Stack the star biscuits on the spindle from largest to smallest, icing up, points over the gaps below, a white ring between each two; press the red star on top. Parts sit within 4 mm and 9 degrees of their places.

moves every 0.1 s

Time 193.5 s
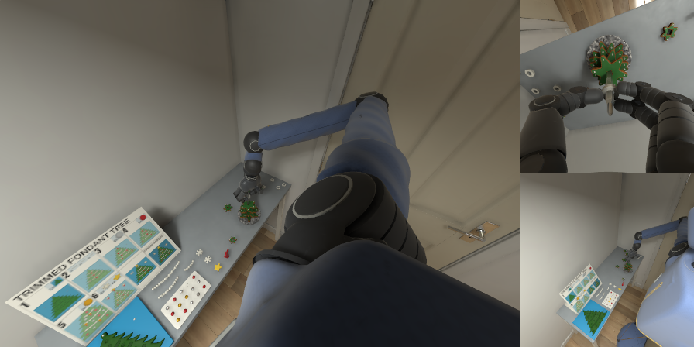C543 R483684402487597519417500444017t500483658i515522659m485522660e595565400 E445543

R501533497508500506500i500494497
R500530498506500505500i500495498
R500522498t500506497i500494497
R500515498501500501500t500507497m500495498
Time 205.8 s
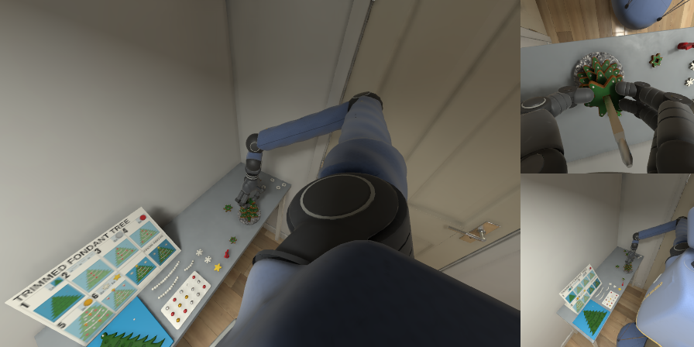C543 R484696399489599488430483431035t500468659i515521659m485530662e591565401 E445543

R501504498
Rt500504499i500499499m500489494
hold
hold
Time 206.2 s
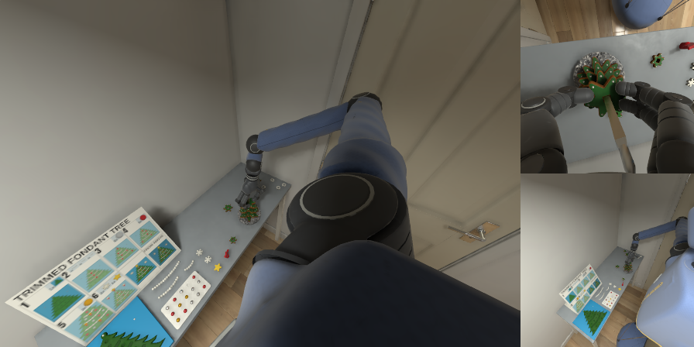C543 R484697399489599488430483431036t500468658i515521659m485530661e591566401 E445543

R501498497t500502500m500494498
R500495496t500501500i500500501m500500501
R500490496t500499500i500502501m500502501
R501485496t500498499i500504500m500503500
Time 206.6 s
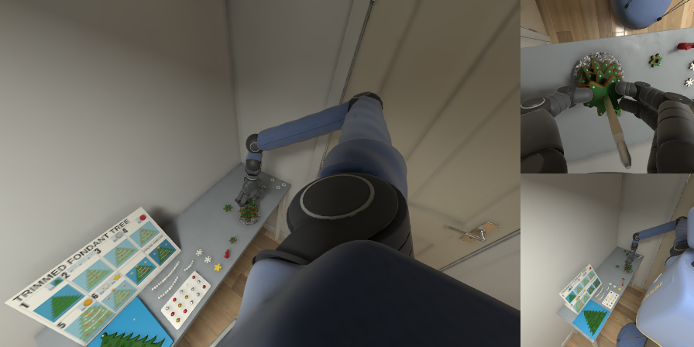C543 R484695398489599488430483431038t500466659i515522659m485531662e591565401 E445543

R501483497t500496500i500505500m500505500
R499483499t500496502i500513503m500508504
R495486502i500512504m500505502
R490489508501501500500t500499502m500502501
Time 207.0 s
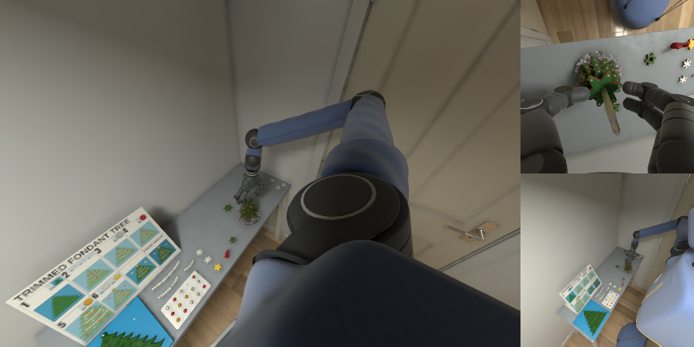C543 R483689400488599488430483431052t500461661i515534662m485538664e592564401 E445543

R480493520503503500500m500499499
R471498532504504500500m500499499
R470503545505505500500i500501500
R476506554506506500500
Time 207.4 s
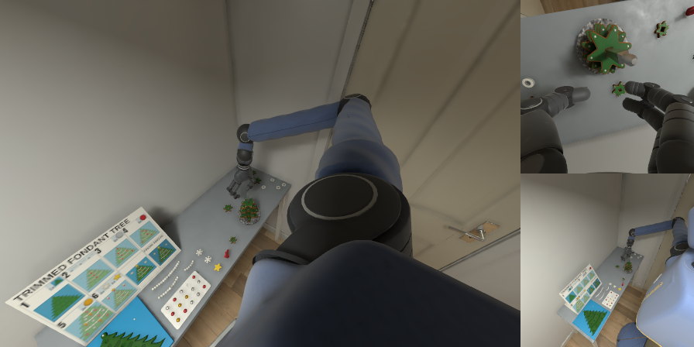C543 R472689416488599494426487435052t500462662i515536663m485537663e584568405 E445543

R496508556507507501500e490501504
R516509553508507501500e506494498
R536510548508507501500e522493491
R549513541508507500500e528492488
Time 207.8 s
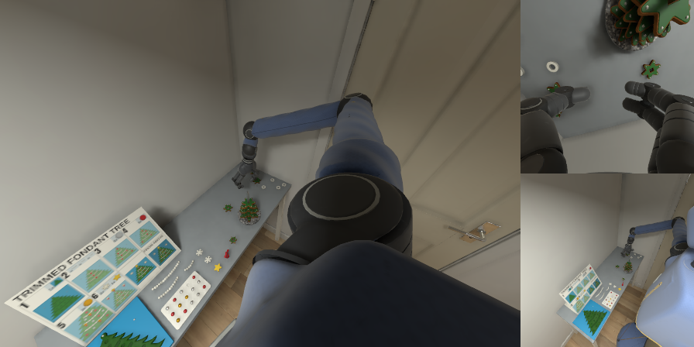C543 R481694438487599505419492441052t500462662i515536663m485537663e585567404 E445543

R556516538508507500500
R554519534508506500500
R547523529507506500500
R539526525505505500500
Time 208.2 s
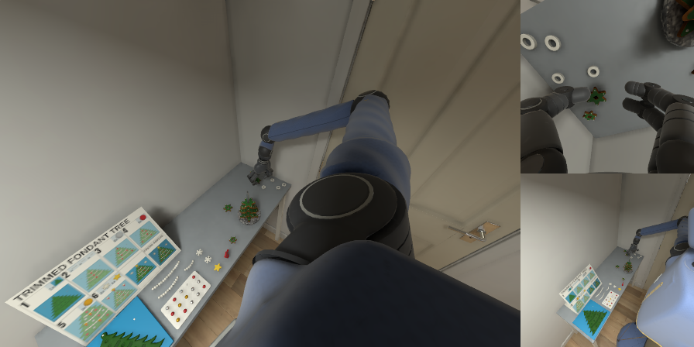C543 R501703452489598515414498448052t500462662i515536663m485537663e595563399 E445543

R525523516504503500500
R513516507503502500500
R505507501
hold
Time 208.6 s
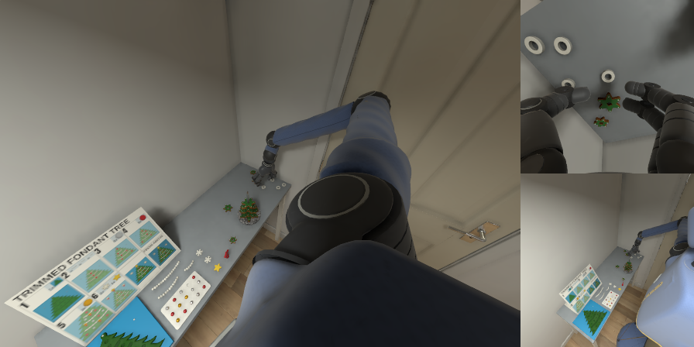C543 R506710456489598518413499451052t500462662i515536663m485537663e596564399 E445543

hold
hold
R500508499t500504497i500496497m500496497
R500517499t500505497i500495497m500495497
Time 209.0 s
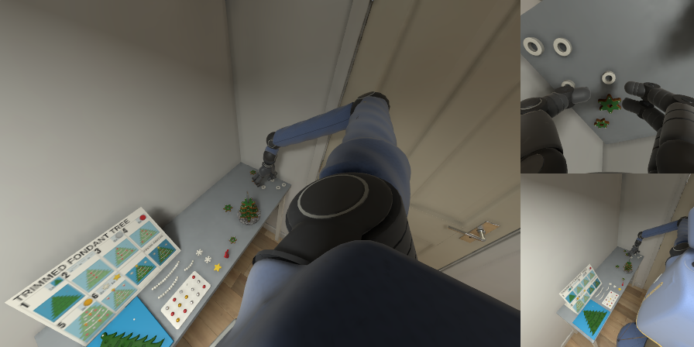C543 R506711456489598518413499451051t500463661i515536662m485536663e595564399 E445543

R500526498
R501530499i500496499m500497499
R500526498t500501500i500495500m500495499
R500516499501500500500t500501500i500496500
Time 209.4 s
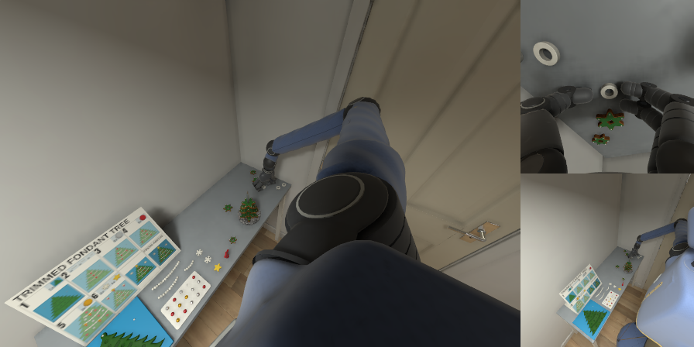C543 R507724456489598518413499451040t500467659i515529660m485530660e591569401 E445543

R500507498t500502500i500501500m500499500
Rt500504499i500500501m500500499
Rt500506498i500499500m500498499
Rt500507498i500497500m500496499
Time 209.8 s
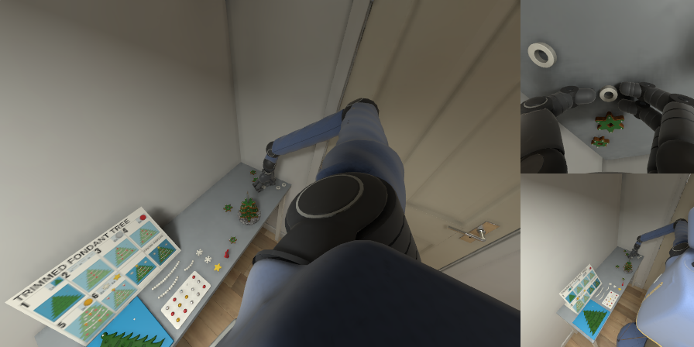C543 R506725456489598518413499451034t500472657i515527658m485528659e590570401 E445543

Rt500504499i500498500m500497499
Ri500498501m500498500
Rt500501500i500498501m500498500
Rt500502500
Rt500502500i500498501m500498500
Rt500502500i500498501m500498500
Rt500502500i500498501m500498500
Rt500502500i500498501m500498500
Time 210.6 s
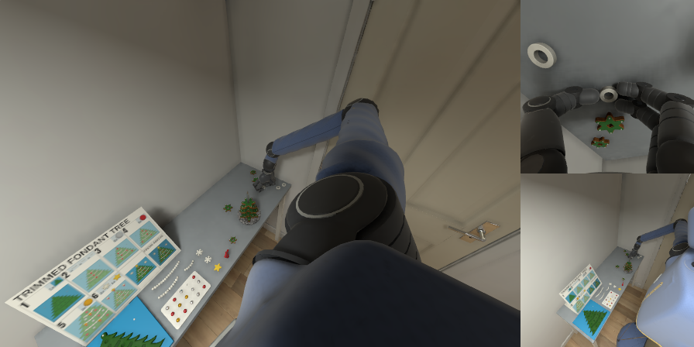C543 R507725456489598518413500451023t500478657i515522657m485523659e590571401 E445543

Rt500502500i500498501m500498500
Rt500502500i500498501m500498500
Rt500502500m500498500
Rt500502500i500498502m500498500
Rt500502499i500498501
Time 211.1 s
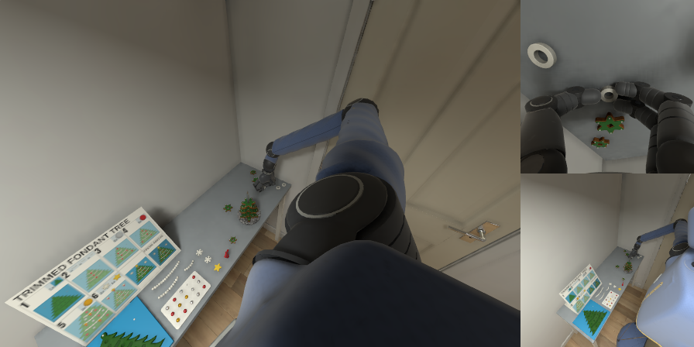C543 R507725456489598518413500451019t500479657i515520657m485521659e590571401 E445543

Rt500502499m500498499
R501499499t500503499m500497499
Ri500498501
hold
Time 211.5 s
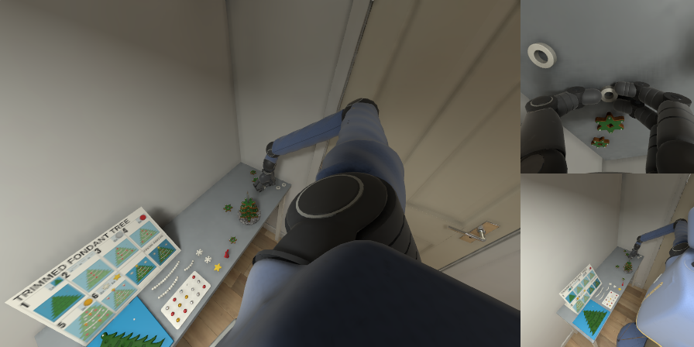C543 R507725456489598518413500451018t500480657i515520658m485521659e590571401 E445543

hold
R501498499i500497500
R501497499
R501495499
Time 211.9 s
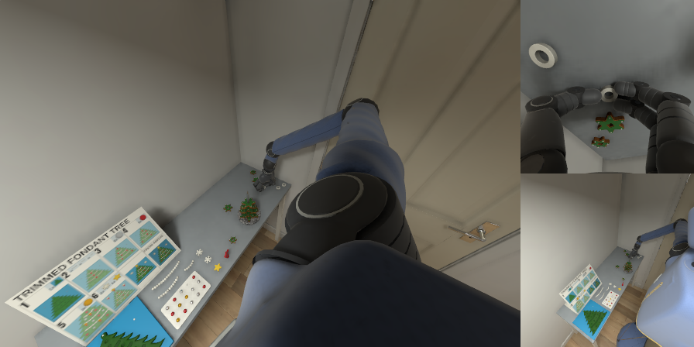C543 R507725456490598518413500451018t500480657i515519659m485520659e590570401 E445543

R500492499t500502500
R499487497i500498500m500498500
R497481494500499500500
R492469488500498500500
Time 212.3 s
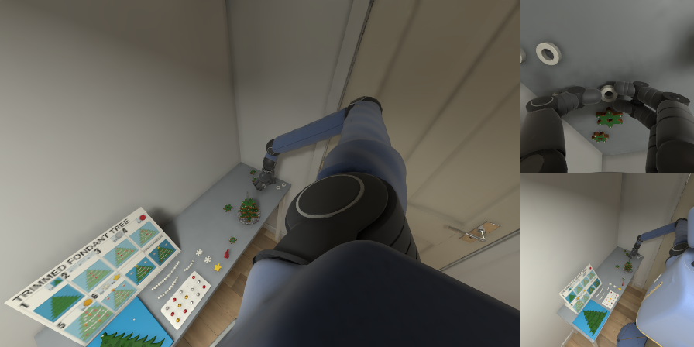C543 R506720455489598518413500450017t500480658i515519659m485520660e592568400 E445543

R488457480500497500500i500497499m500497499
R485449473499496499500
R482445468499495499500t500503499i500497498
R481444465499494499500t500504499i500496498m500496499
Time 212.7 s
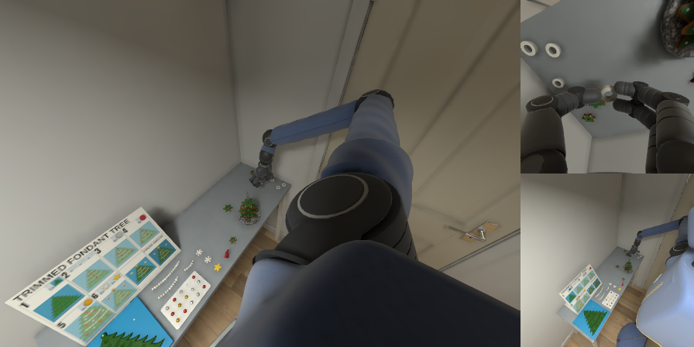C543 R500700445489598518416500445017t500480658i515519660m485520660e598561398 E445543

R481445463499494499500
R481446460499494499500m500496498
R481447457499494499500t500504498
R482452453499494499500
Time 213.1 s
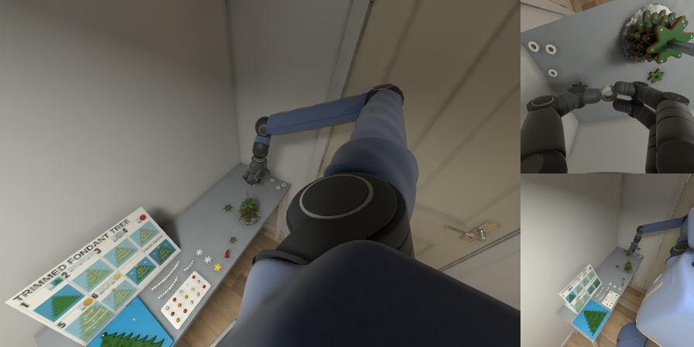C543 R492681431488598517421501439017t500480658i515519659m485520660e601557396 E445543

R482458450499493499500
R482471449498493499500
R482482452498495499500
R485493464499497499500
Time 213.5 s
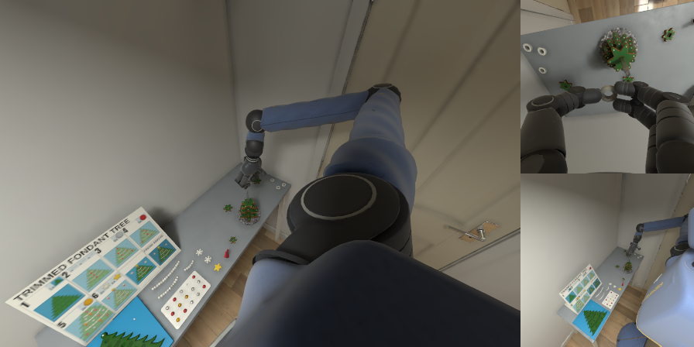C543 R484665409487598515427501431017t500480658i515519659m485520660e599558398 E445543

R490498477499498499500
R495499488t500503499m500497499
Rt500502499i500497498
hold
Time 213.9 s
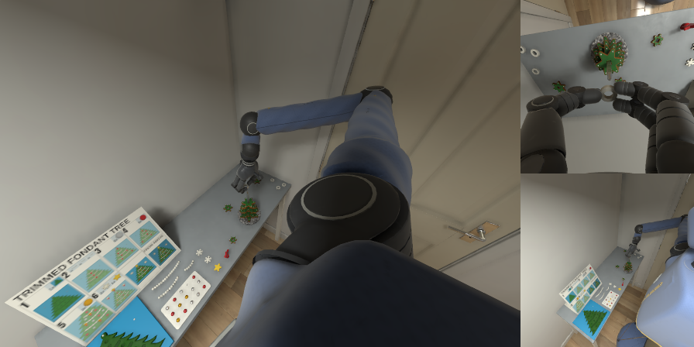C543 R481665403488598514429501430017t500480658i515519659m485520660e596560399 E445543

hold
Rm500498499
R500499498
hold
R499499498
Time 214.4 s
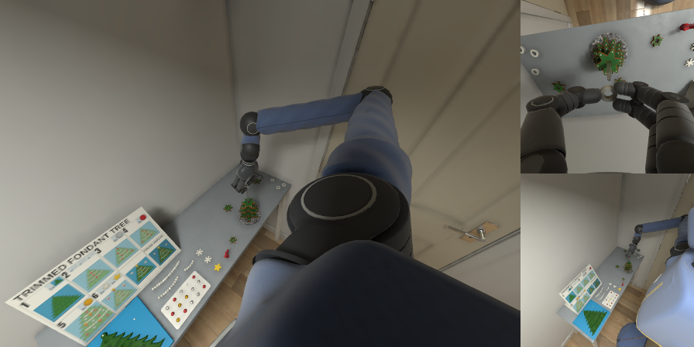C543 R481665403488598513429501430017t500480658i515519659m485520660e596560399 E445543

R499499498
hold
hold
R504502494t500503498m500497498
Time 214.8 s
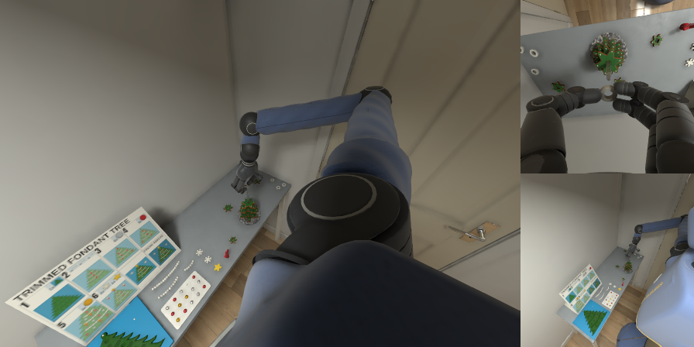C543 R481665403488598513429501430017t500480658i515519659m485520660e595560400 E445543

R507505491t500505498i500495498m500496498
R506510492i500495497
R503514496t500506498i500494497m500495498
R501517498
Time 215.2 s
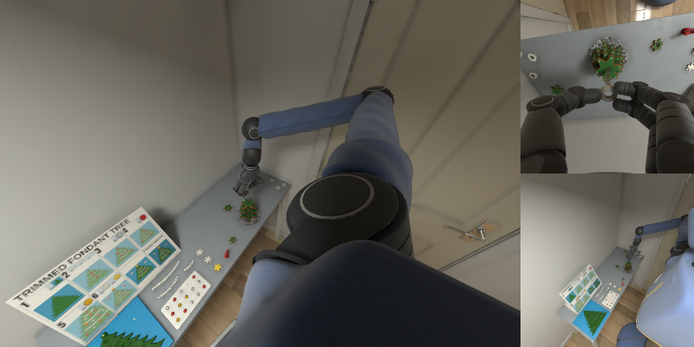C543 R483670401488598513429501430017t500480659i515519659m485520660e596560399 E445543

R500517498
R500517498
R500518498
R500523498
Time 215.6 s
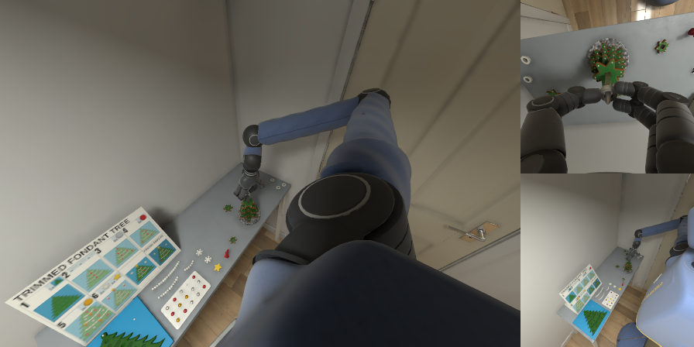C543 R483678400488598513429501430017t500480659i515519659m485520660e595562400 E445543

R501529498t500506497
R501529498t500507496i500493496m500494497e497504502
R500526498t500508496m500493497e497502503
R500519498i500492496
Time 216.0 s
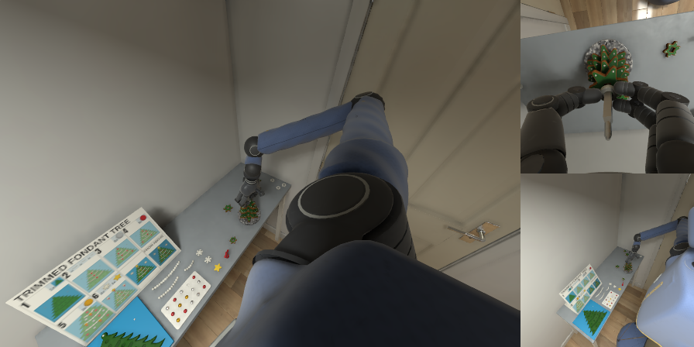C543 R483690400488598513429501430017t500480659i515519659m485520660e592565401 E445543

R500512498
R501505498t500509495
hold
hold
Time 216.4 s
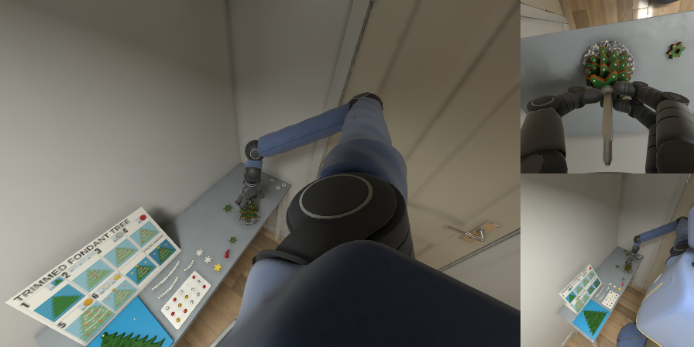C543 R483694400488598513429501430017t500480659i515518659m485520661e591566401 E445543

hold
hold
hold
hold
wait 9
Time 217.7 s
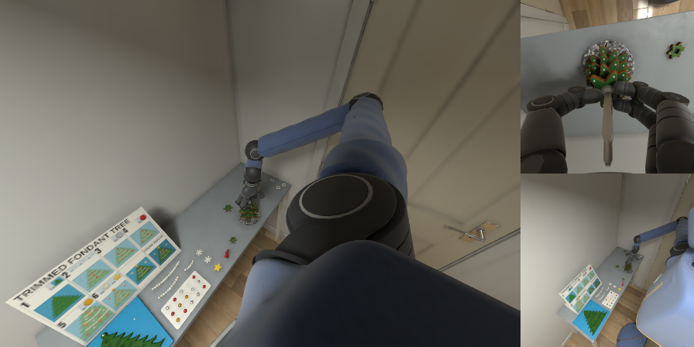C543 R483694400488598513429501430017t500480658i515519659m485520661e592566401 E445543

R500496498t500505498i500495498m500495498
R500493498t500501499i500499499m500499499
R500488499t500499500i500501500m500501500
R499484499t500497500i500503500m500503500
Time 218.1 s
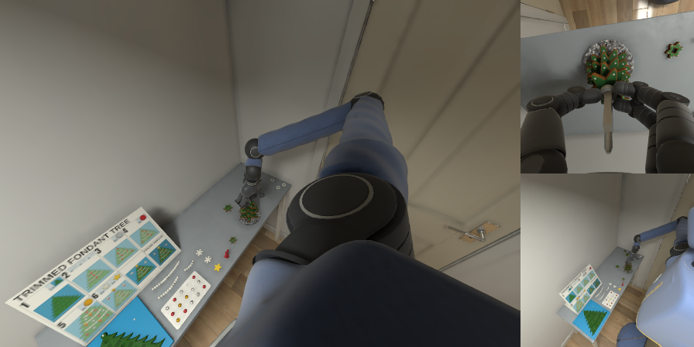C543 R483691400488598513429501430017t500480658i515519659m485520661e592565401 E445543

R496484502500501500500t500496500i500504500m500504500
R490487506499503500500t500490501i500510501m500509500
R478489516499507499500t500486502i500513501m500513500
R466490528499510498500m500511499
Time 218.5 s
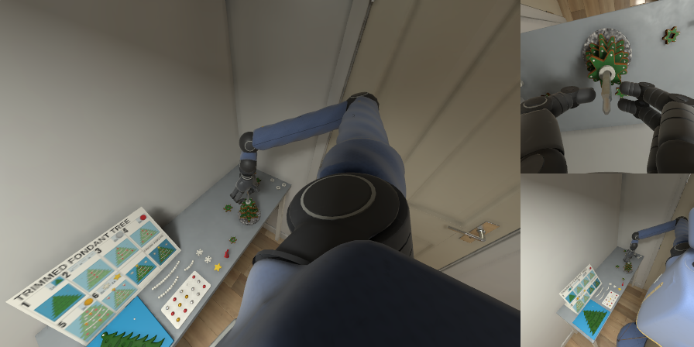C543 R478687405488598513425500434035t500471659i515527660m485528661e588566403 E445543

R459493539498513498500i500507500
R458497547498515498500t500497499i500503500e455513517
R468502552498517498500t500499499
R482506555498519498500t500500498
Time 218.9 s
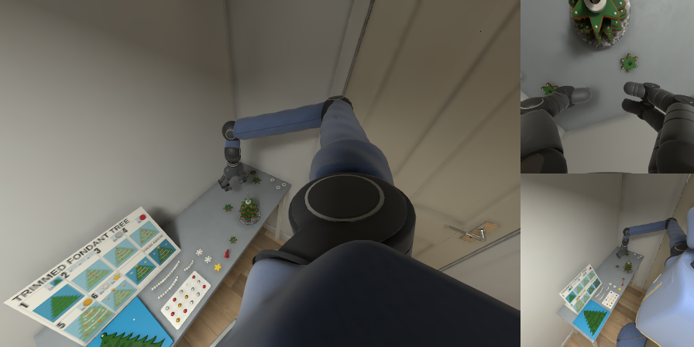C543 R463686424494599511413500451048t500464659i515534660m485535660e571571409 E445543

R505512555497520498500
R523516553497520499500
R538519549498520499500
R545520544498519500500
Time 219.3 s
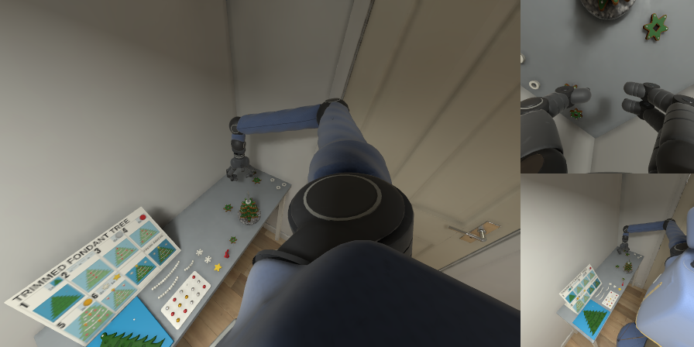C543 R473694449499600506402500482048t500464658i515534660m485535660e569573410 E445543

R547522541497518500500
R545524540498517500500
R537525538498516500500e498504500
R528524533499513500500e493506501
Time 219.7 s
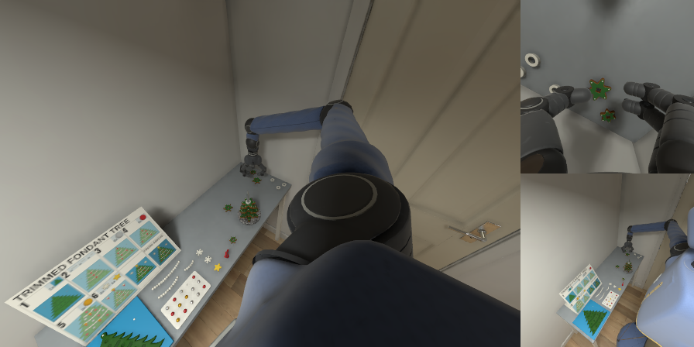C543 R490705466500600501400499507048t500464658i515534660m485535660e572575408 E445543

R516520522500509500500
R508515510500505500500
R502507502
hold
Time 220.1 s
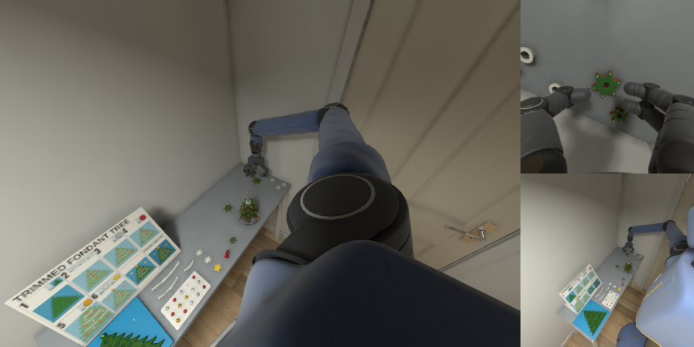C543 R493711470500600500401500514048t500464658i515534660m485535660e570577408 E445543

R500498498
hold
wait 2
R500498499
R500497499
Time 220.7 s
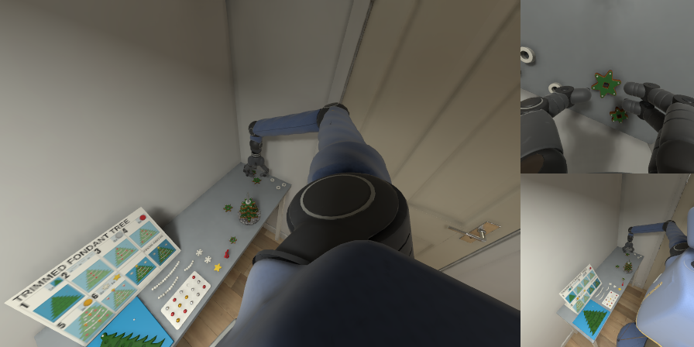C543 R493711471500600500401500513048t500464658i515534660m485535660e570577408 E445543

hold
hold
hold
R500505498
R501513498500501500500
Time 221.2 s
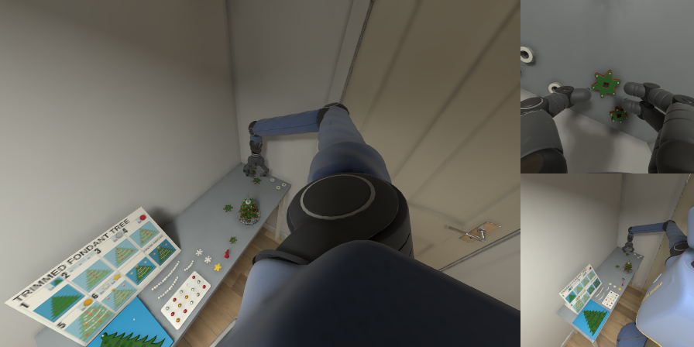C543 R493712471500600500401499513048t500464658i515534660m485535660e570578409 E445543

R501522497
R501526497
R500523497
R500515498
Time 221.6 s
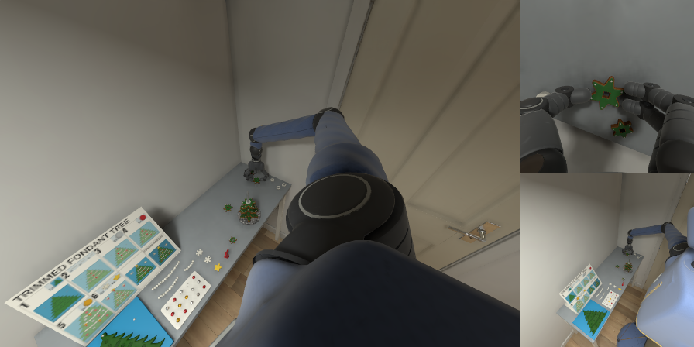C543 R494723470500600500401500514048t500464658i515534660m485535660e566582409 E445543

R500505499
R500500498
hold
hold
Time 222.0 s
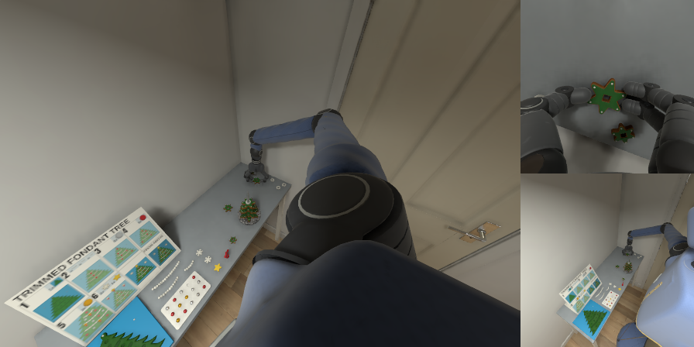C543 R494724470500600500401500514048t500464658i515534660m485535660e566583409 E445543

R500502499
R500505499
R500504498
Rm500500501
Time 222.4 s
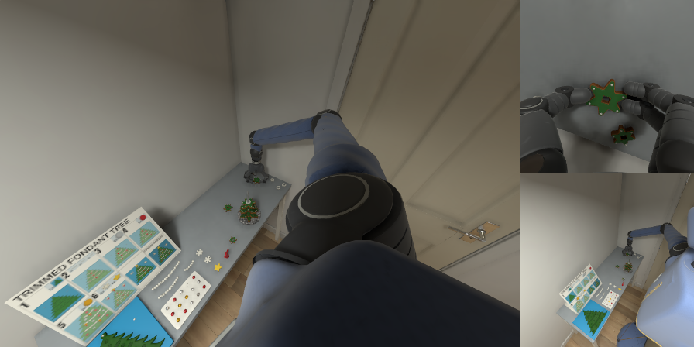C543 R493726470500600500401500514048t500464658i515534659m485535659e566584409 E445543

Rt500500501i500501501
hold
Rt500504501i500497501m500496501
R500500498t500512501i500489501m500488501
Ri500488500
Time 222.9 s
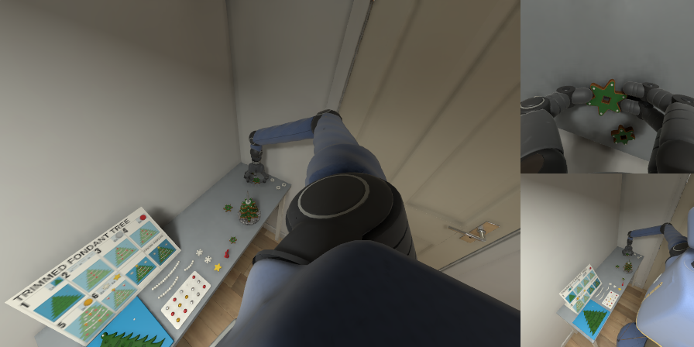C543 R493726470499600500401499514045t500466658i515533660m485533660e565584409 E445543

Ri500488500m500496500
Rt500499499i500500499m500498499
R500501499t500501498i500502500m500496498
Rt500504497i500500498m500493497
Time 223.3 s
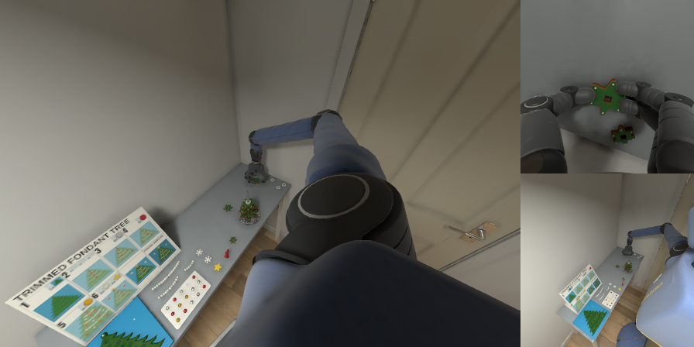C543 R493726470500600500401500514035t500469659i515524660m485530660e565584409 E445543

Rt500506497i500497498
Rt500506498
Rt500507498m500493499
Ri500498500
R501498498
hold
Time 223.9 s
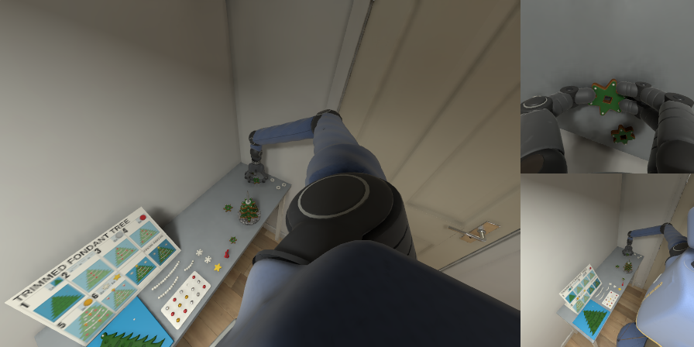C543 R493726470500600500401500514034t500470658i515522659m485530660e566584409 E445543

R500497498
R500496498
R500495499
R500493499
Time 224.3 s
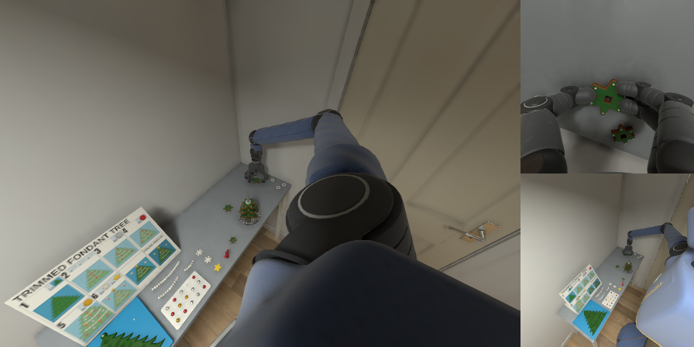C543 R493725470500600500401500514034t500470659i515522659m485531661e566583409 E445543

R500491498
R500488496500498500500
R499482494500494500500
R497471486500489500500
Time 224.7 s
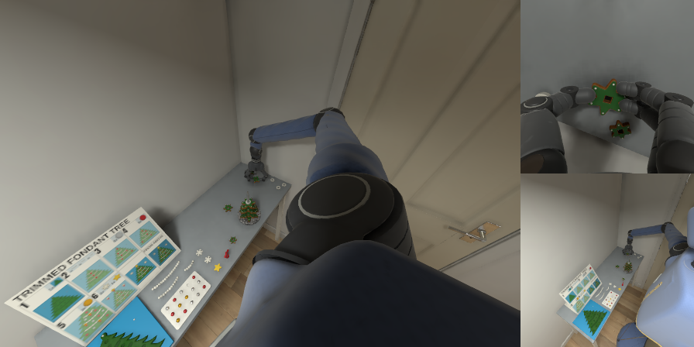C543 R493720469500600500401500510034t500470659i515522659m485531661e568581408 E445543

R495461477500485500500
R493453467500480500500
R492448461500477500500
R491447458499474500500
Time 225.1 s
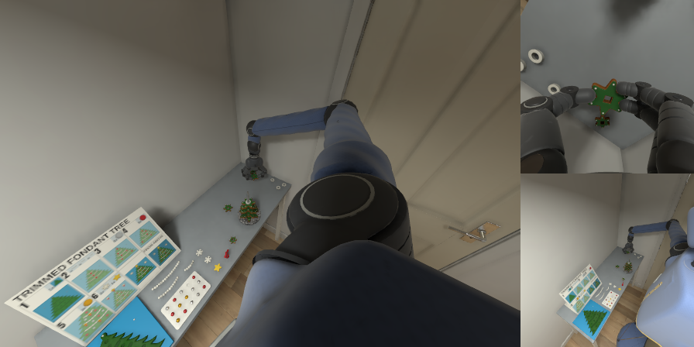C543 R490702457499600501402499483034t500470659i515522659m485531661e577573407 E445543

R492450455499472499500
R492453453499471499500
R492453451499470500500t500505498i500498499m500492497
R492457449499470500500
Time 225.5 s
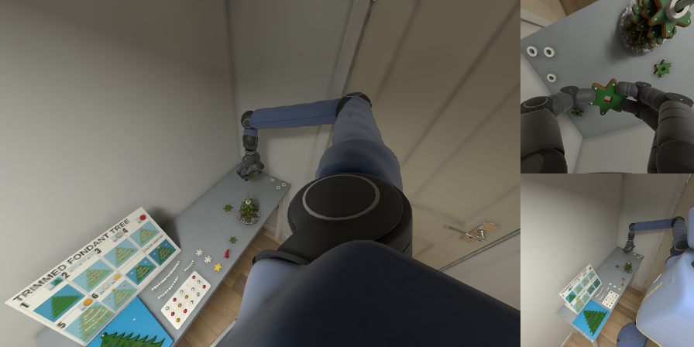C543 R486682438499600501417500444034t500470659i515522659m485531661e585566404 E445543

R492460446499469499500
R492465442498467499500
R492472441498468499500e500493501
R491482444499471499500
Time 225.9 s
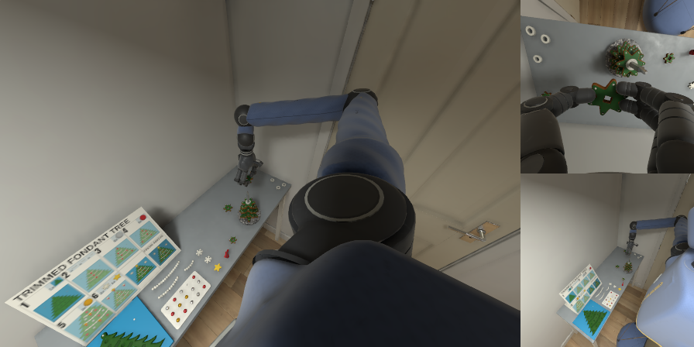C543 R483668415500600501452500412034t500470659i515522659m485530660e587562404 E445543

R490491450499476500500
R492499463498485500500
R495500476498492499500
R498500488
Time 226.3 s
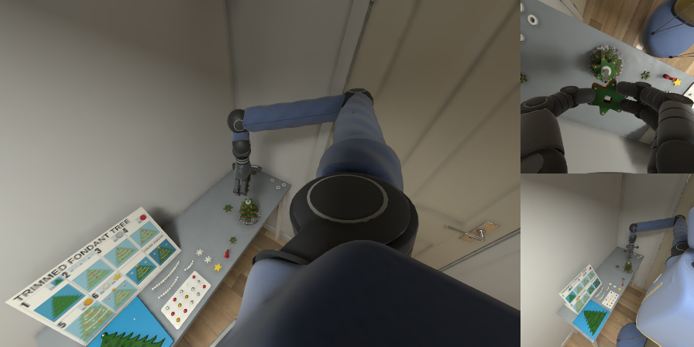C543 R479666400500600500474500404034t500470659i515522659m485530660e584563405 E445543

hold
hold
R500498498
R501498498
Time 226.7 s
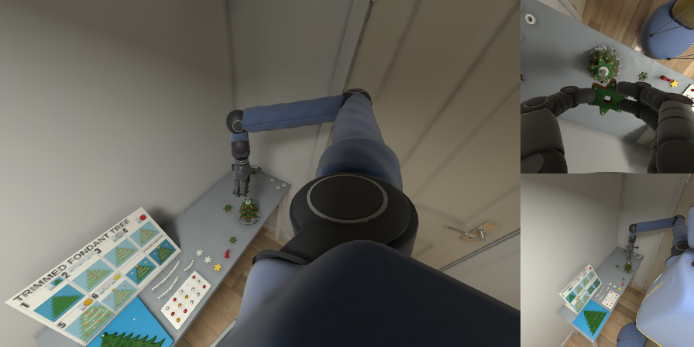C543 R479666398500600499475499403034t500470659i515522659m485530660e583564405 E445543

R505500500
R511503502499500500500
R513505503498500500500
R512507502
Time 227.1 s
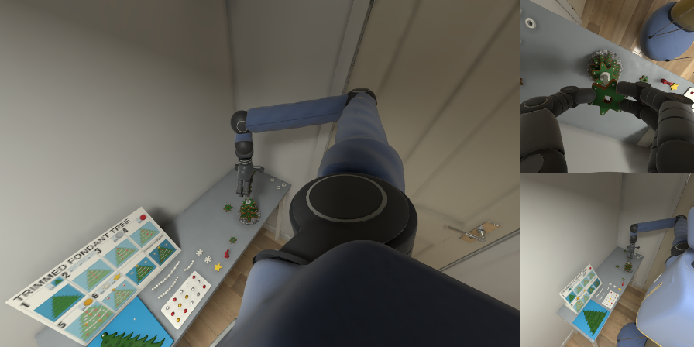C543 R483668399501600498475498403034t500470659i515522659m485530660e587563404 E445543

R507510500
R503513498
R500515498500500500500
R499515499
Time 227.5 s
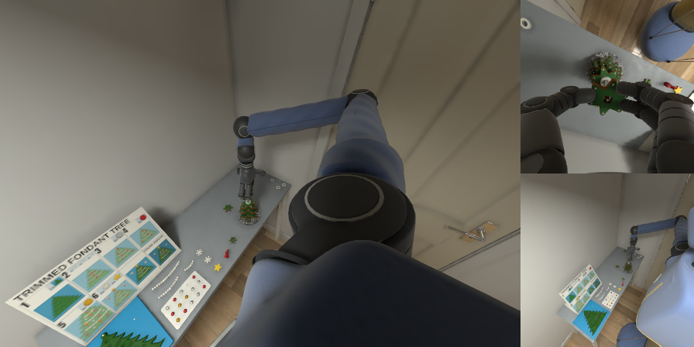C543 R484675400501600497475497403034t500470659i515522659m485530660e587564404 E445543

R500515499
R501516498
R501521498
R501526498
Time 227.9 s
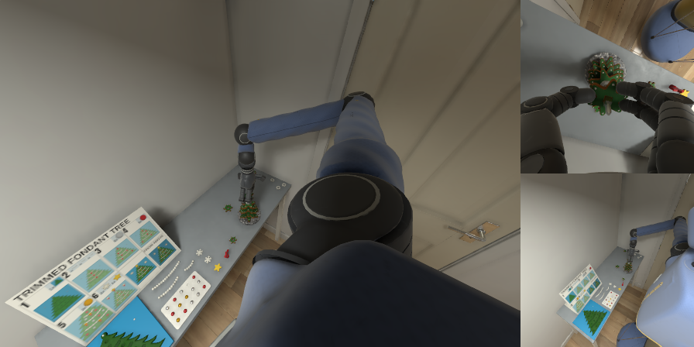C543 R485684400501600497475497403034t500470659i515522659m485530660e586566404 E445543

R500524498
R500520498
R500514498
R501509498
